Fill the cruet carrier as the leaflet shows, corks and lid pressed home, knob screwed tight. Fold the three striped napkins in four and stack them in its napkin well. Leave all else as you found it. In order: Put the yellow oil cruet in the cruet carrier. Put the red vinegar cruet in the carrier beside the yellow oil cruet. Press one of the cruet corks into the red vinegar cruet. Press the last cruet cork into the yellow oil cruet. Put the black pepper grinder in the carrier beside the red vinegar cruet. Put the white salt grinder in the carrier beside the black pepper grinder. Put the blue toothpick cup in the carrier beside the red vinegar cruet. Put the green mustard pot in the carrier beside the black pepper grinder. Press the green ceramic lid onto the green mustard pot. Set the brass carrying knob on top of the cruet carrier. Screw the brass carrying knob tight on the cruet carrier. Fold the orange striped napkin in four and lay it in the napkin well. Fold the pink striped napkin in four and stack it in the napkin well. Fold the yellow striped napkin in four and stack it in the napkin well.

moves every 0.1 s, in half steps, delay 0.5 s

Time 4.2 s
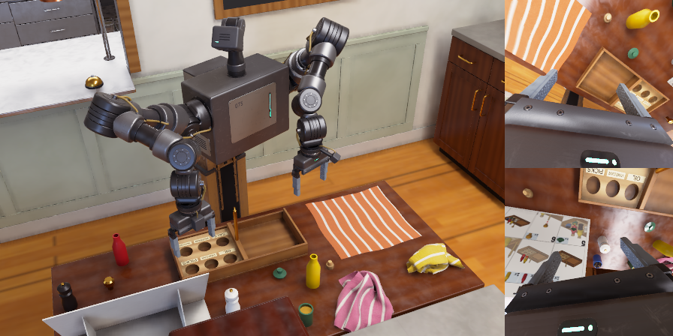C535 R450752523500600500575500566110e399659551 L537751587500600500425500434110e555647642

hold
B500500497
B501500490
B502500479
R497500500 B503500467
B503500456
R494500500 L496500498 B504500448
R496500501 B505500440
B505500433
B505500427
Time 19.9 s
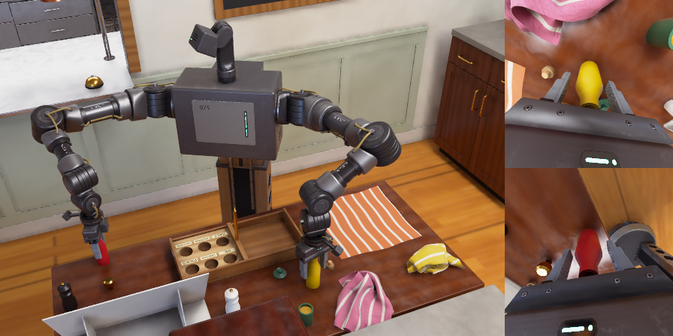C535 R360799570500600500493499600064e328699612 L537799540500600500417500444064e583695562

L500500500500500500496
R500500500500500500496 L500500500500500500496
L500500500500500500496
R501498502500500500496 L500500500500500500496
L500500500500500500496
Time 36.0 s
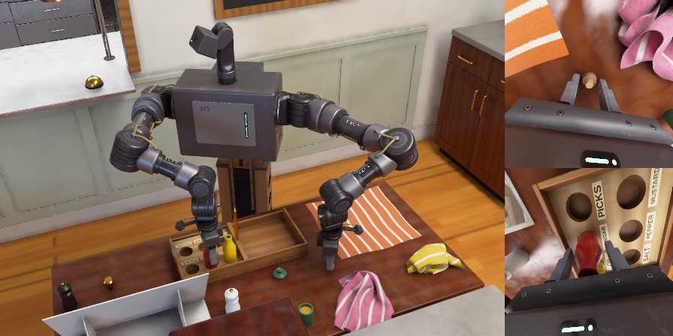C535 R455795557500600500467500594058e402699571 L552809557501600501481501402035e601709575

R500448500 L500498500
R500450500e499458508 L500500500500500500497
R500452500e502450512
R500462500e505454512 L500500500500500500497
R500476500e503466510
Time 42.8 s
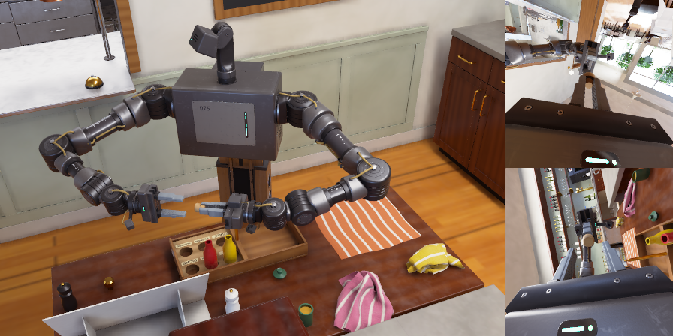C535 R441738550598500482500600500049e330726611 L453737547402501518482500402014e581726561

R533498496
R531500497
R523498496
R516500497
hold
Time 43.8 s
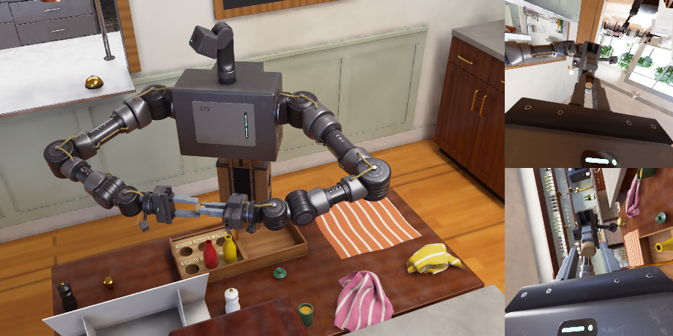C535 R453737548598500482500600500040e336727603 L453737547402501518482500402014e581726561

R500498500500500500493
hold
R500500500500500500493
hold
R500500500500500500493
hold
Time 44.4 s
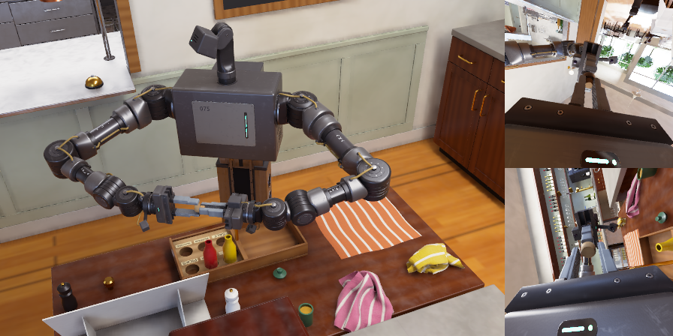C535 R452737548598500482500600500026e336727603 L453738547402501518482500402014e581726561

hold
L500500500500500500534
hold
hold
hold
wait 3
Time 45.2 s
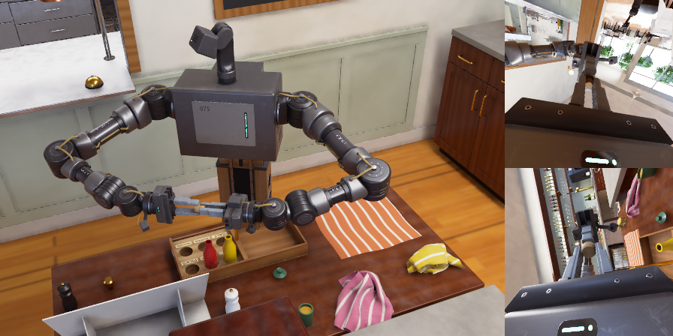C535 R452737548598500482500600500025e336727603 L453738547402501518482500402016e581726561

hold
R497500500 L510500499
R493500501 L521500497
R487500503 L542500493
R484500506 L559498492
R483502504500500503500 L572498489
R485504504501500507500 L576500488
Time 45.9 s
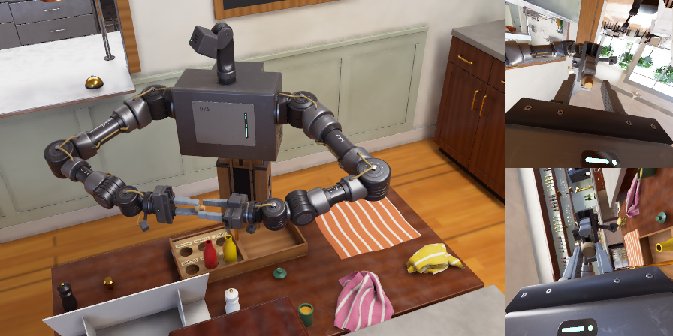C535 R452737548598500482500600500025e336727604 L453738547402501518482500402048e581726561

R494510505503500519500 L578500486
R501516507505500527500 L578500486e548484538
R506520508506498535500 L575500489e540486534
R509524508507500536500 L570500490e536488533
R511524507507500539500 L554500493e528492526
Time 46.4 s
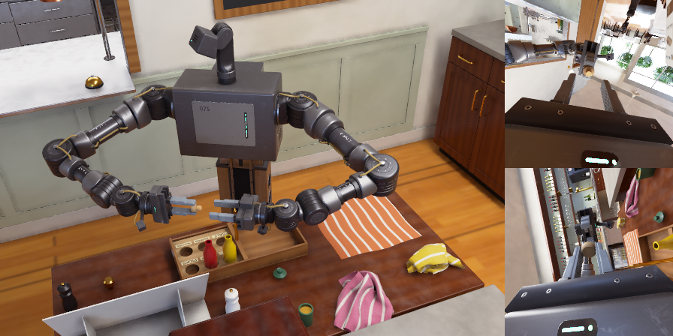C535 R449738548598501482499600500025e334726606 L466737545402501518482500402048e591724567

R508524506507500539500 L536500493
R508522506507500539500 L516500497
R506524508507500539500
R506522508505500537500
R506522508505500537500
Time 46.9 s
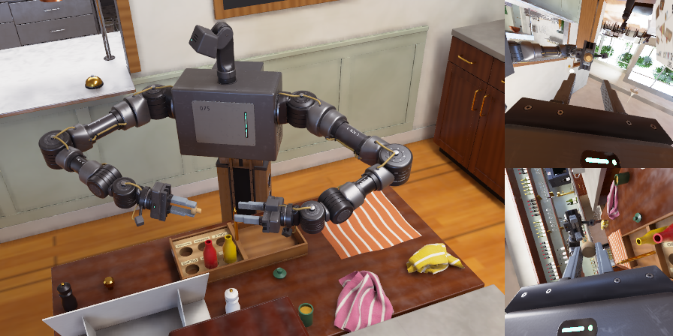C535 R450742550595525482475597504025e335714603 L483738542402501518482500402048e601722576

R506522508507500539500e551430467
R506520508507500539500
R505520506507500539500
R506520508507500539500
R504520507507500539500 L500498500
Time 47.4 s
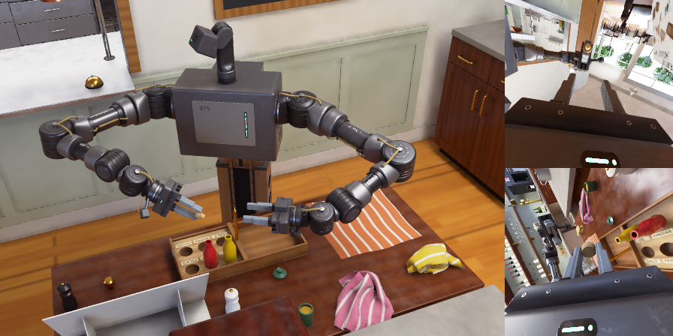C535 R451748552583554485447584509025e342701596 L486738541402501518482500402048e602721577

R504518507505500537500
R504520507505500537500
R505518509507500539500
R502516509507500539500
R502516509507500539500
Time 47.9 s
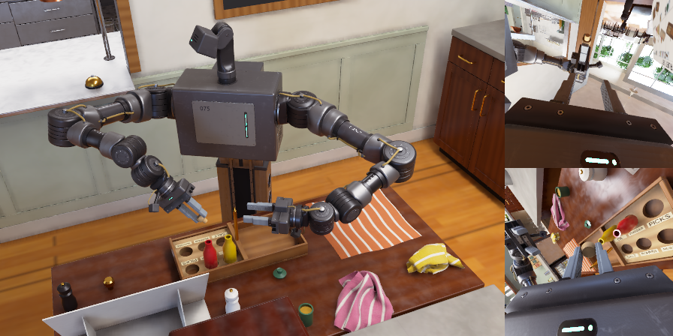C535 R453753553562578489423563514025e356685588 L486738541402501518482500402048e602721577

R502518509505500537500
R504516507505500537500e602462490
R502518509505500537500
R502522509506500535500
R501538507504500526500
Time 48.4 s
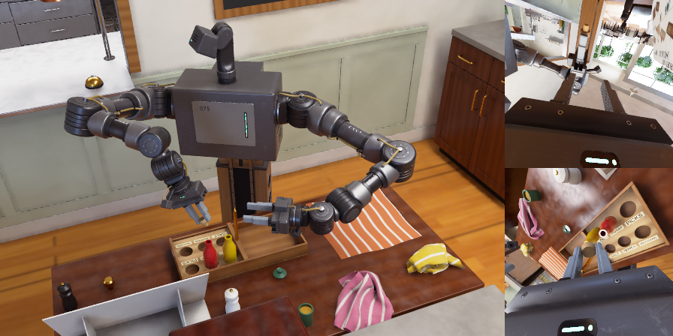C535 R454757555535594494408535517025e376675582 L487737541402501518482500402048e602721577

R500550503501500517500
R498552501502500509500
R499540498
R498522501
hold
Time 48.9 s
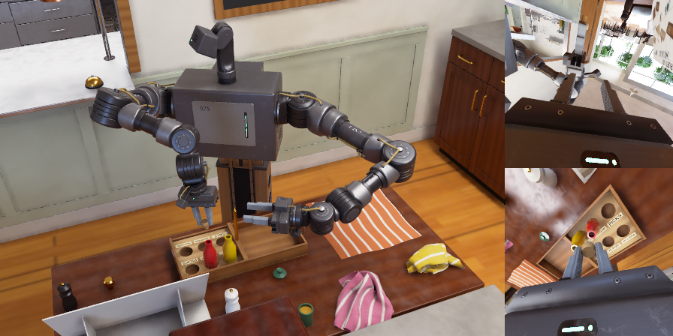C535 R454762557506600499402506518025e398669580 L487737541402501518482500402048e602721577

hold
R500500500
hold
R500502500500500500490
R501504502
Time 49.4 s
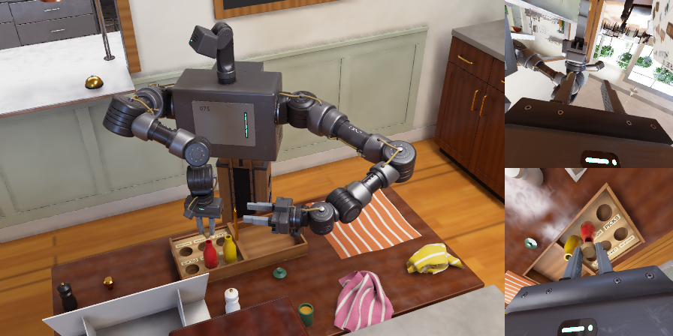C535 R454771557500600500402500518025e402675577 L486737541402501518482500402048e602721577

R501506502
R501508502
R500508500
R500508500
R500508500
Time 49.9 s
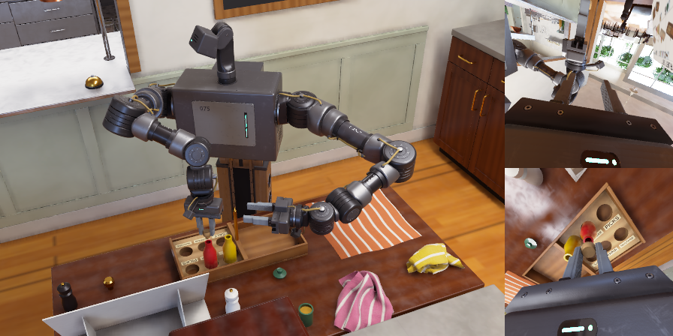C535 R454772557500600500402500518025e402675577 L487737541402501518482500402048e602721577

R500510500
R500510500
R500510500
R500508500
R500508500
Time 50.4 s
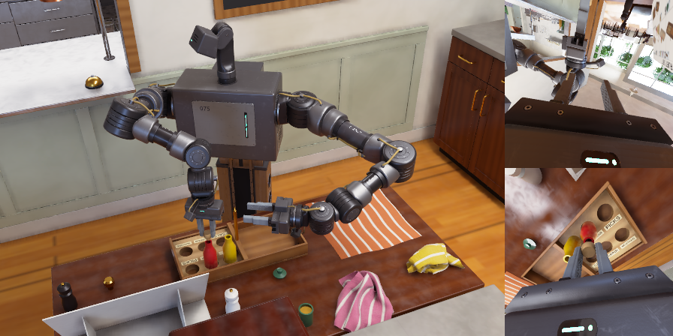C535 R455774557500600500402500518025e402676576 L487737541402501518482500402048e602721577

R501508502
R501510502
R500510500
R500510500
R500508500
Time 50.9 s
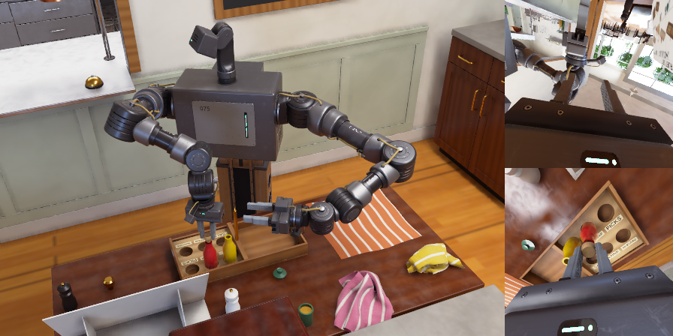C535 R455776557500600500402500518025e403678576 L487737541402501518482500402048e602721577

R498508501
R498508501
R501510502
R501512502
R500500500
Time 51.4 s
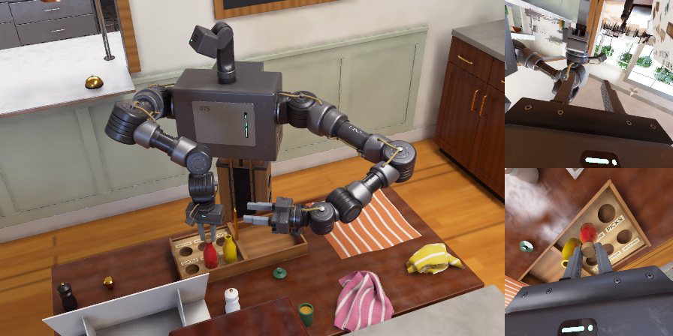C535 R455778557500600500402500518025e403680575 L487737541402501518482500402048e602721577

hold
hold
hold
hold
hold
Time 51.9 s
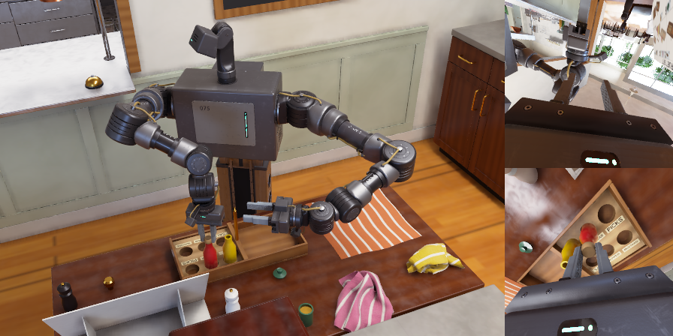C535 R455779557500600499402500518025e403680575 L487737542402501518482500402048e602721577

R501502502
R501506502
R501512502
R501518502
R501522502
R500526500
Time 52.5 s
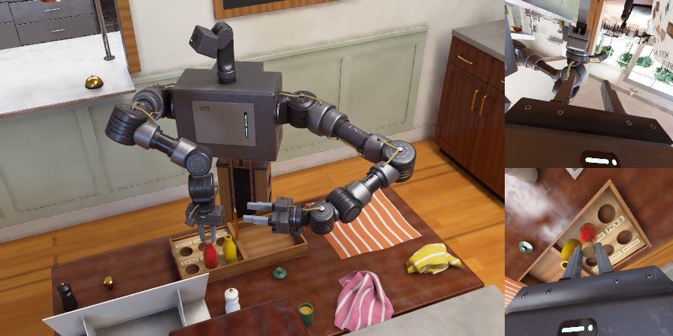C535 R455779557500600500402500518025e403680575 L487737541402501518482500402048e602721577

R500530500
hold
R501530502
hold
R501530502
